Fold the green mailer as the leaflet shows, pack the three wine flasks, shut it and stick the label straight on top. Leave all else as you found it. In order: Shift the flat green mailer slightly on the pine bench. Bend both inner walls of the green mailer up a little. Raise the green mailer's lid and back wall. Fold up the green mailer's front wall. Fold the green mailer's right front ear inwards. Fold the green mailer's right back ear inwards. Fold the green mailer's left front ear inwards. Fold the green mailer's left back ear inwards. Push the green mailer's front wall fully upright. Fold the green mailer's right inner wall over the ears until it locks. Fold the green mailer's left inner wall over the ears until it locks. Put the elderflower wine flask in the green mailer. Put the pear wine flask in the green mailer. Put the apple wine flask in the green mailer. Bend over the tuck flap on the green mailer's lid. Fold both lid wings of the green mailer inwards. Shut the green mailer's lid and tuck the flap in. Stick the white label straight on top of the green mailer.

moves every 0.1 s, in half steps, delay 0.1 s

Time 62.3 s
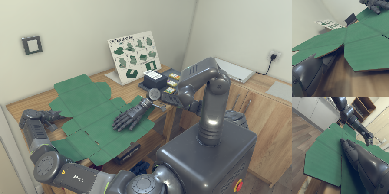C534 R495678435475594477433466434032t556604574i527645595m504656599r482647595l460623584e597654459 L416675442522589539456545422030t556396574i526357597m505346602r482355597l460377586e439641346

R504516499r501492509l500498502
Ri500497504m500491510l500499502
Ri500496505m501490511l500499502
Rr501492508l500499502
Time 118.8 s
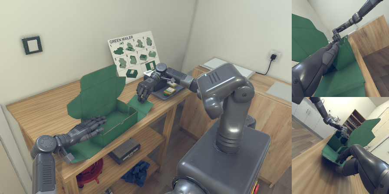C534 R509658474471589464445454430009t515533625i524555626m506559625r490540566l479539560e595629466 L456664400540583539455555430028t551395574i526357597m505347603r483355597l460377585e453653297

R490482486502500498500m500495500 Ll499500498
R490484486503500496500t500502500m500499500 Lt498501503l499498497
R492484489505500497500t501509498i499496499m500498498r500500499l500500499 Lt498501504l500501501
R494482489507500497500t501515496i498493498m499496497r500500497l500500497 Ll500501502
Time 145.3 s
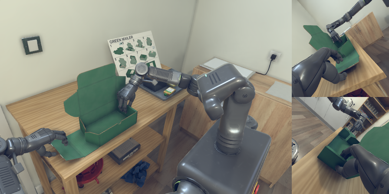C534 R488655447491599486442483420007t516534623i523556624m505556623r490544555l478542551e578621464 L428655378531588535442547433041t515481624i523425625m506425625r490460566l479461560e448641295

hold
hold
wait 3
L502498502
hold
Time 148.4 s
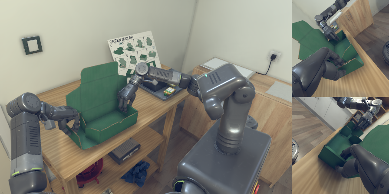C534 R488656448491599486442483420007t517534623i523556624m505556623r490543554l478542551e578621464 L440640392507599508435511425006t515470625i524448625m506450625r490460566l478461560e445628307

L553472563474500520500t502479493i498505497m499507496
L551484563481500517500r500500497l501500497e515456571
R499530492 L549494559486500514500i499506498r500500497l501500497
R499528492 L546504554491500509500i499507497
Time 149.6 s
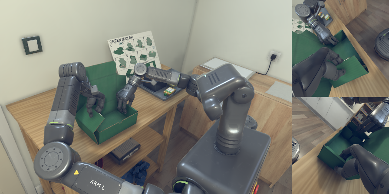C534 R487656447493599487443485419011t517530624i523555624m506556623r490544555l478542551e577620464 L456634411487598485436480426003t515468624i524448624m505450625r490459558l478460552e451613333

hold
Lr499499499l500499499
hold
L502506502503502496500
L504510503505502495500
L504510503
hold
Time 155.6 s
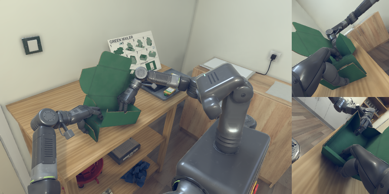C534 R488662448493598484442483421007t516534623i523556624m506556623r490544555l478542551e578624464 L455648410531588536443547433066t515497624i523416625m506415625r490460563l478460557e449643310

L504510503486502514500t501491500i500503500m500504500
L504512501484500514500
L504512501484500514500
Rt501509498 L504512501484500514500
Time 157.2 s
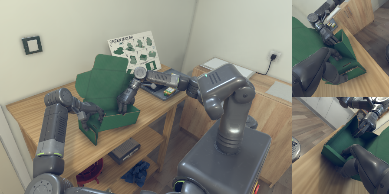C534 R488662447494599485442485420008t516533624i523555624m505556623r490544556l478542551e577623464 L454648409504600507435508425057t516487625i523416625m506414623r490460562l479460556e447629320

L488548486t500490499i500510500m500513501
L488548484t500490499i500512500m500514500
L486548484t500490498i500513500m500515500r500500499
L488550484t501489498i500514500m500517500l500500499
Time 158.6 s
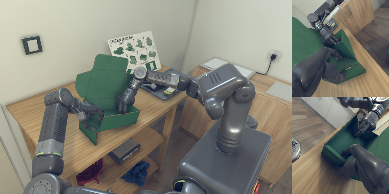C534 R488662447494599486443485419008t516533624i523555624m505556623r490544556l478542551e577623464 L454648409504600508435509425049t515478624i523415625m506413624r490458559l478459554e447628319

L497558493469500517500t500507500i500505500m500507501r500503504l500500503
Lt500507500m500505502r500503504l500500503
L490560486t500505500i501503501m500505503r500502504l500500503
Lt500501500i501502501m500500503r499499504
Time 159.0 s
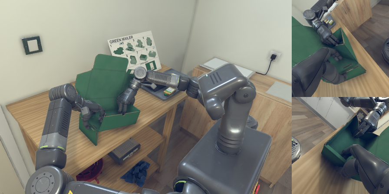C534 R488662447494599485443485420008t516533624i523555624m505556623r490544556l478542551e577623464 L455648410500600501435501424054t515485624i523417624m506416623r490461563l478460557e448625322

Lt501491499i500504501m500503502r499498501
Rt502509497 Lt501481498i500509500m500507501r500499498l500500498
Lt502473495i500514500m500512500
L490562488478500511500t503466490i499520498m500518498r500500497l501499497
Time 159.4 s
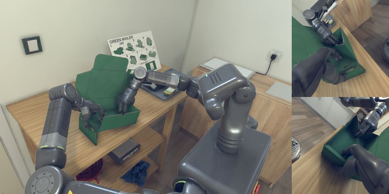C534 R488662447494599485442485420008t516533624i523555624m505556623r490544556l478542551e577623464 L455648410500600501435501424050t515482624i523417624m506415623r490460565l478461559e448625322

L488562486474500512500t503465488i499521498m500519498r500500497l501499498
L488564486471500516500t504464487i499523497m500521497r500500497l501499498
R498502502500500500500 L498502502500500500500t504464487i499524497r500500497l500500498
Lr500500497l500500498
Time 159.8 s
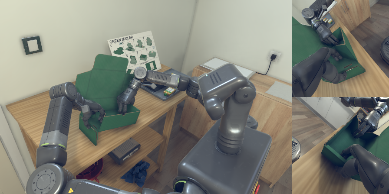C534 R488662447494599486442485420008t516533624i523555624m505556623r490544556l478542551e577623464 L455647410499600498435497424048t515479624i523416624m506415623r490460561l479459555e448624324

Rt501509498i499497499m500499500 Lt503462485i499522496m499519497l500500498
Lt503462485i499520496m499514498r500499498l500499498
hold
Rt499510497 Lt504465485i499517496m500508499r500499499l500499498
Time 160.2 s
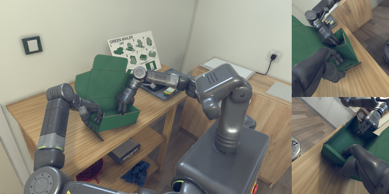C534 R487662448495599486443486419008t518533624i523555623m505556623r490544556l478542551e577623464 L454647410502600501435502424024t516472623i523430624m506435621r490460558l479459553e448626322

hold
Lt504465486i498515496r500499499
L504508499t502475491i499509498m500500501r500500501l500501501
L502510498t500495498i500498500m500492503r500501504l500501503
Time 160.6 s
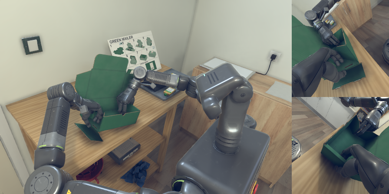C534 R488662448495599486443485419007t518533624i523555624m505555623r490544556l478542551e577623464 L454646410501600501435502424022t515473624i523432624m506438621r490459557l478458551e448625323

L500508498t500510500i501491501m500486504r500501508l501503506
L499504496t500512501i501490502m500484505r500500508l501502507
Rt499509497 L499496494t500513501i501489502m501485505r499499505
L497484493498500502500t500506501i500493501m501490503r499499504
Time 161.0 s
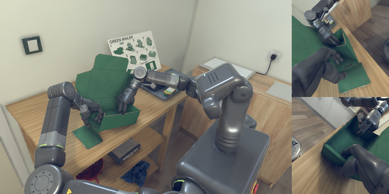C534 R488662448495599486443485420007t518533624i523555624m505555623r490544556l478542551e577623464 L454646410501600500435500424038t515480624i524425625m506427624r491460564l479461557e448625323

L493472491t500501500i500496500m500494501r500500502
L493462491m500501500r501500500
Rt498509498 L494454489m500504499r500500499
L494446489t500499500i500501500m500505499e501466504
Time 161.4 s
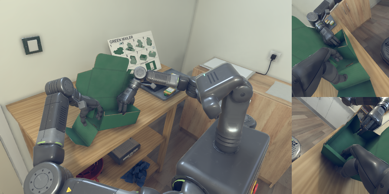C534 R488662448494599486442485420007t517533624i523555624m505555623r490544556l478542551e577623464 L453641408500600499435499424051t515485625i524419626m506417626r490460567l479461559e447622323

L492444487i500502500
L487444478502498500500i500503500
L473450455505490497500
L458456432509482493500
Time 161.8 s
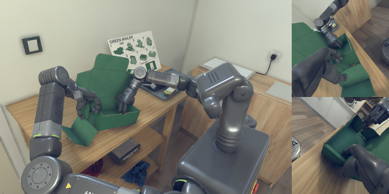C534 R488662448494599486443485420007t517534624i523555624m505555623r490544556l478542551e577623464 L451629405500600500435500424047t515484625i524421626m506422625r490460566l479461559e447615322

L449464415513478492500
L453470415513480494500e490504413
L470482447507486495500
hold
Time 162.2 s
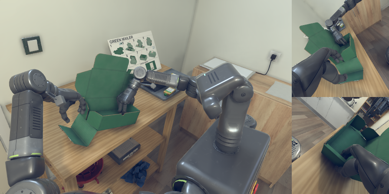C534 R488662448494599486443485420007t517534624i523556624m505555623r490544556l478542551e577623464 L441621390504600509447509416047t515484625i524422626m506422625r490460566l479461559e445616306

L502500500
hold
R502498500
Rt498508498
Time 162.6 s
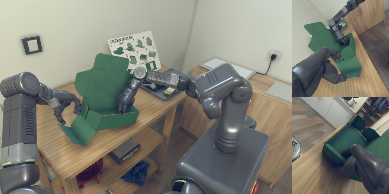C534 R488662447494599486443485420007t517534624i523556624m505555623r490544556l478542551e577623464 L440620387505599510449511415047t515484625i524422626m506422625r490460566l479461559e445616303

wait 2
Rt498507498i500497499
Rt499503499i500499500
Rt500499500i500501500
Rt500499500m500501500
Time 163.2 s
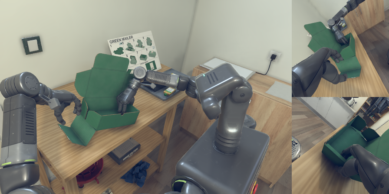C534 R487662448494599486442485420008t517534624i523557624m505555623r490544556l478542551e577623464 L439620387505599509449511415047t515484625i524422626m506422625r490460566l479461559e445616303

Rt500498500i500502500m500503500
Rt500498500i500503500m500504500
Rt500496500i500505501m500506501r500500501
Rt499490500i500514501m500512502r500500504l500500503
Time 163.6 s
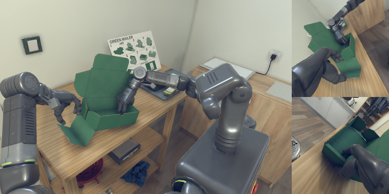C534 R487662448494599486443485420013t517531624i523559624m505559623r490544556l478542551e577623464 L439620387505599509449511415047t515484625i524422626m506422625r490460566l479461559e445616303

Rt498488500i501520501m501515502r500497507l500499504
Ri501520500m501516502r500495508l501497506
Ri501516500m501514501r500497508l501498503
Rm501511501r500498508l500500502
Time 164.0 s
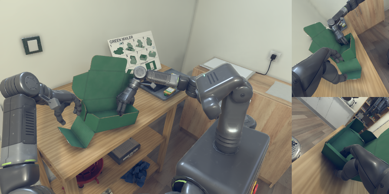C534 R487661448494599486443485420041t515519624i523579625m506572624r490541563l478540556e577623464 L440620387505599509449511415047t515484625i524422626m506422625r490460566l479461559e445616303

Rr500499507l500500502
R504504499i501501500m500506502 L502498500
R504504499i501499501
R506498501i500497501l501500501
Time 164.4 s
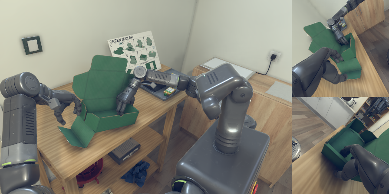C534 R487661448494599486443485420048t515518624i524584625m507577624r490540570l478540558e577623464 L439620388505599509449511415047t515484625i524422626m506422625r490460566l479461559e445616303

R508490503i499493501m500504502
R512476504i499493500r501500500l501499501
R513460506m500500501r500500498
R515450507m500495499r500501497
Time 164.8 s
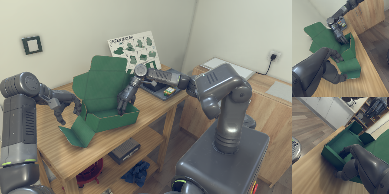C534 R489658449494599486443485420046t515518624i523577626m506581626r490540571l479539560e578622464 L439620388505599509449511415047t515484625i524422626m506422625r490460566l479461559e445616303

R515450507i500499500r500501497
R512450502502504498500m500496499r500500498
R505448495504510499500r500500498e506468501
R495456481511518498500e506464501
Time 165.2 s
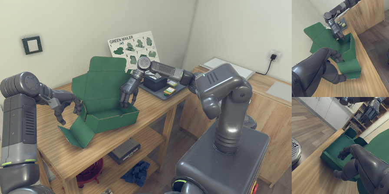C534 R491647450495599487441486421043t515518624i523575625m506576625r490541568l479539560e580618465 L440620388505599509449511415047t515484625i524422626m506422625r490460566l479461559e445616303

R487468469515524496500e504466499
R476480460515526496500e495466495
R467488454512524498500
R463500453510516500500
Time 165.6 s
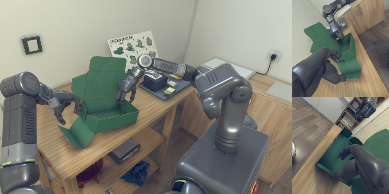C534 R487641443496600498427495431042t515518624i523575626m506575625r490541567l479539560e581610465 L440620388505599509449511415047t515484625i524422626m506422625r490460566l479461559e445615303

R461508455
R464518462502502500500
R469526469
R479534478
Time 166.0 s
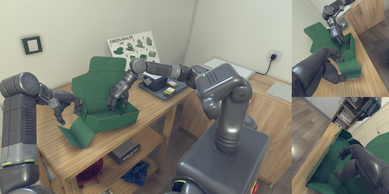C534 R478644434496600501424498435042t515518624i523575626m506575625r490541567l479539560e573608462 L439620388505599509449511415047t515484625i524422626m506422625r490460566l479461559e445616303

R490538488
R499538496
R502536498e500514502
R504526499
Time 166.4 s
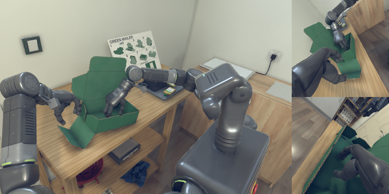C534 R476652432496600501424498435042t515518624i523575626m506575625r490541567l479539560e570612462 L439620388505599509449511415047t515484625i524422626m506422625r490460566l479461559e445615303

hold
hold
R502498500
hold
R504500503
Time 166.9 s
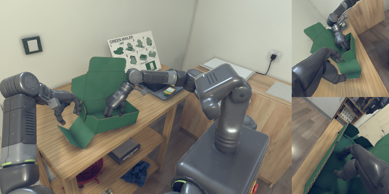C534 R476655432496600501424498435042t515518624i523575626m506575625r490541567l479539560e571613462 L439620387505599509449511415047t515484625i524422626m506422625r490460566l479461559e444616303

R503502507498502500500
R504502511
R504504511500502500500
R503506507
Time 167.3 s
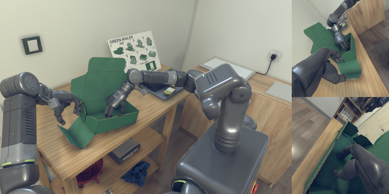C534 R476656434496600501423498436042t515518624i523575625m506575625r490541567l479539560e571613462 L439620387505599509449511415047t515484625i524422626m506422625r490460566l479461559e444616303

R501508504500502500500
R502510502
R504510501
R504510499
